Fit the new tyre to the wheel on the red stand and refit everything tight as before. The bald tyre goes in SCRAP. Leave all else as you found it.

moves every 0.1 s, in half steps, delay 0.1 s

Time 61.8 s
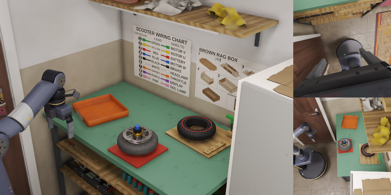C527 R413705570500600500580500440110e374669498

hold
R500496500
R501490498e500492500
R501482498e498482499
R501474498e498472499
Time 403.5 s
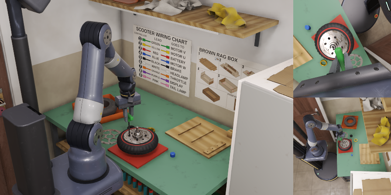C527 R477726628500600500410500456016e454604575

R501500499501540499500
R501500499500518500500
hold
hold
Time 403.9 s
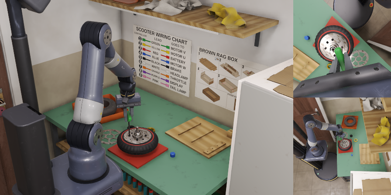C527 R477726628500600500403500477016e454604575

R501500499500488500500
R501500499500474500500
R500500500501478499500
hold
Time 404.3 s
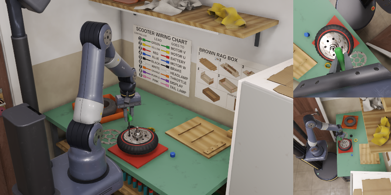C527 R477726628500600500406500467016e454604575

hold
R501500499
R501498499
R501488499
R501476499500496500500
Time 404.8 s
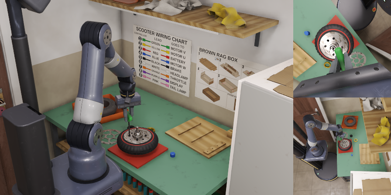C527 R477726628500600500406500465015e454604575

R501474499500476500500
R501480499500454500500
R504486501500424500500
R507492504500402500500
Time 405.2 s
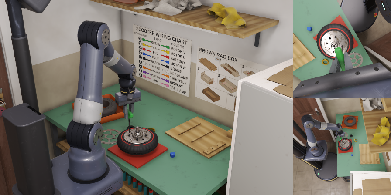C527 R477721628500600500414500449015e453603572

R507494504499392499500
R507496504499390499500
R507496507500388500500
R508496506500390500500
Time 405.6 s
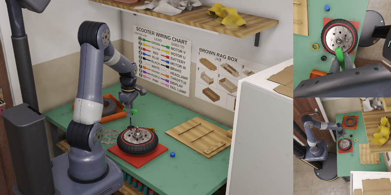C527 R479720629501600500474500403015e453603572

R508496506500390500500
R508496506500390500500
R508498506499390499500
R507498504499390499500
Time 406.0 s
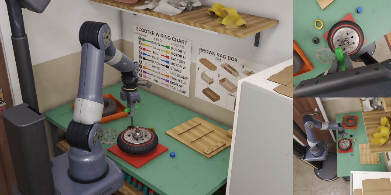C527 R480719631500600500554500416015e454604573

R507496504500390500500
R510496504500390500500
R510498504500390500500
R508498506499390499500
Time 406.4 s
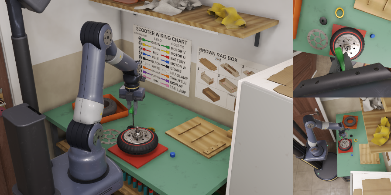C527 R482719633500600500599500483015e455604574

R508496506500390497500
R508496506501390499500
R507496504500390500500
R508498506500388500500
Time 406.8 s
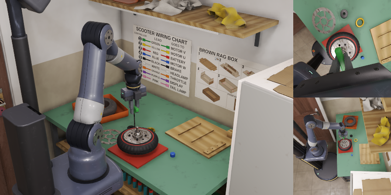C527 R484718634500600500580500560015e456605575

R508498506500390500500
R508496506499390499500
R507496504499388499500
R507498504500392500500
